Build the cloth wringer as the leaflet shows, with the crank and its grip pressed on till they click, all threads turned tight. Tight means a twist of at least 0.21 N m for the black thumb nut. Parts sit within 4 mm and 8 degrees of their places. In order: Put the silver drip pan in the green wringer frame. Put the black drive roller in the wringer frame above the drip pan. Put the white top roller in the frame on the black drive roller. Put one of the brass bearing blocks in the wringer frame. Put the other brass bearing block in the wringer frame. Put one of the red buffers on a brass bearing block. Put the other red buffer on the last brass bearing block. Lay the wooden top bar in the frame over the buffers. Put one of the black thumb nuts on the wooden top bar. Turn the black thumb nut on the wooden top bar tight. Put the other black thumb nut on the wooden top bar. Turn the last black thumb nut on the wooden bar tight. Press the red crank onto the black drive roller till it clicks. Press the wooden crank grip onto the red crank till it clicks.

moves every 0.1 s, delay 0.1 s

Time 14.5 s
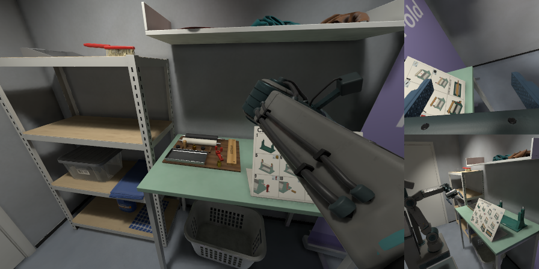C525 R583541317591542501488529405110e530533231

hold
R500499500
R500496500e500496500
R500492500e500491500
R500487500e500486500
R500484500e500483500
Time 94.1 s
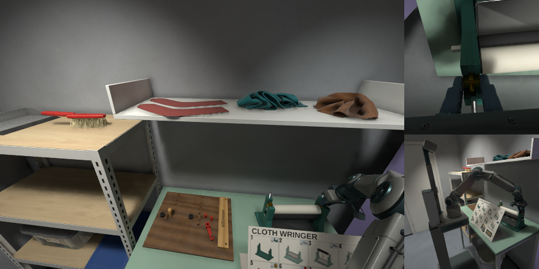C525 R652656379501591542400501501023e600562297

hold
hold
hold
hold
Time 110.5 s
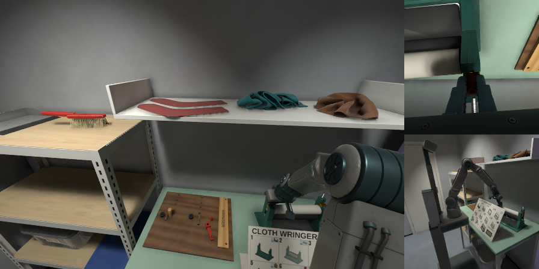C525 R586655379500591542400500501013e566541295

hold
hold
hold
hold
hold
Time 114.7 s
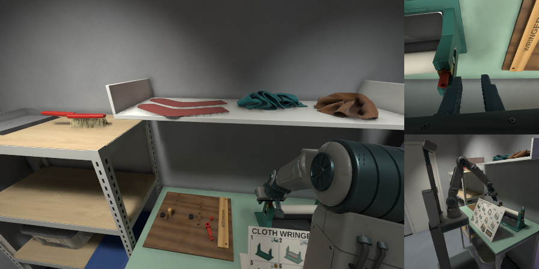C525 R566648374504592540400503505026e548535288

R434512499498504505500
R438522506499503506500
R443532512500502505500
R449540516502502502500
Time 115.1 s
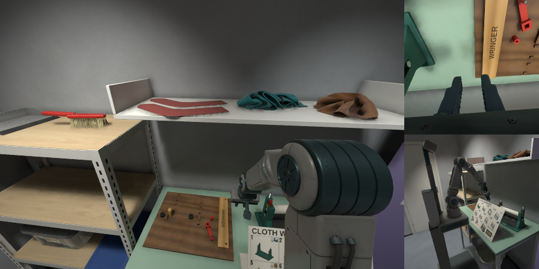C525 R540655375500593538401496511026e539538296

R453543518503501499500
R456543516503501497500
R461538514502502496500
R471529510502502496500
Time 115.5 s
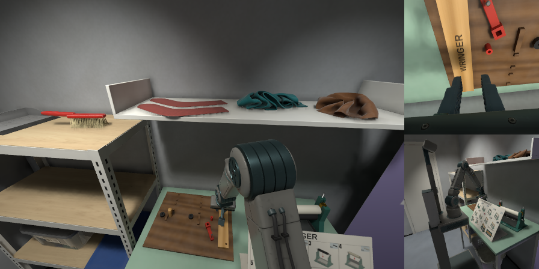C525 R520673382502591540401497513026e518549310

R482522507
R493518505501500499500
R499515504
R501508502
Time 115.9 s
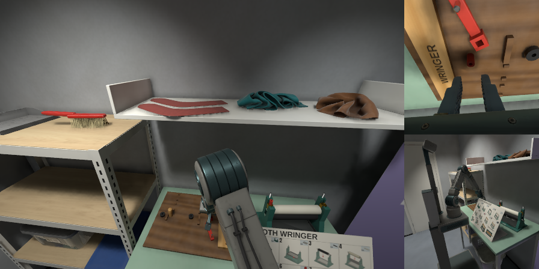C525 R513682385506591542401500514026e509556314

hold
hold
R500500500
hold
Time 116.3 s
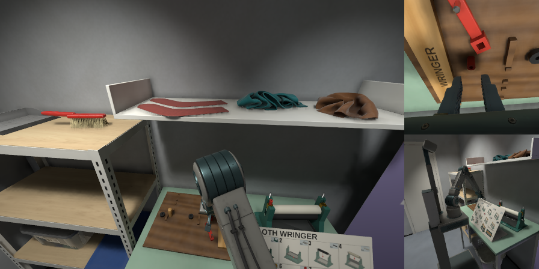C525 R513683386506591542401500514026e509556315

R500503501
R501511502
R501519504
R501525505500501500500
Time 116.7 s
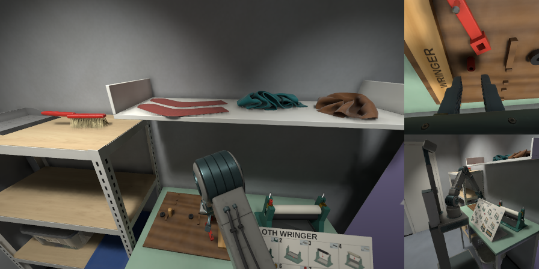C525 R514686386506591542401500514026e508559318

R501526505
R501522504
R501516503
R501508501
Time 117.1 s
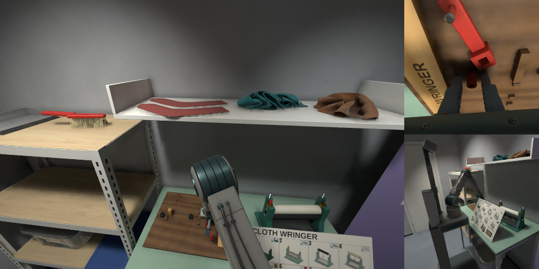C525 R514696388506591542401500515026e507567324

hold
hold
R500500500500500500474
hold
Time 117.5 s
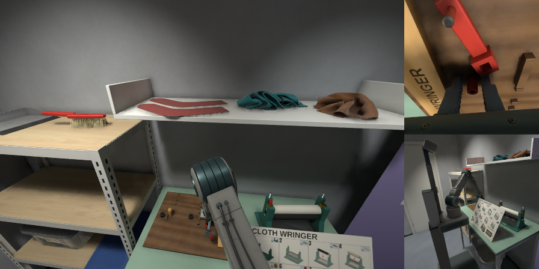C525 R514697389506591542401500515015e507567324

hold
hold
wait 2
R500491500
R500483500
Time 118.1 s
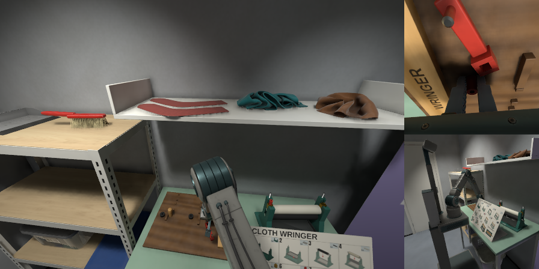C525 R514696389506591542401500515014e507566323

R504479500
R511480500500499501500
R523476500499499502500
R534470498499499503500
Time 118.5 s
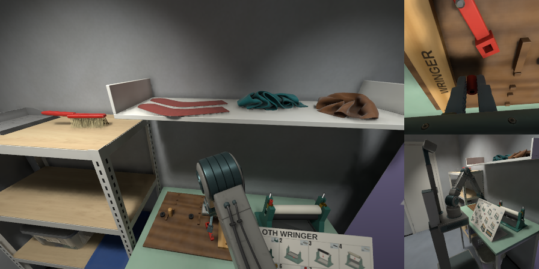C525 R519687388505591542401499514014e515559320

R543463497499499504500
R549459495499499503500
R552457494498499501500
R552457493
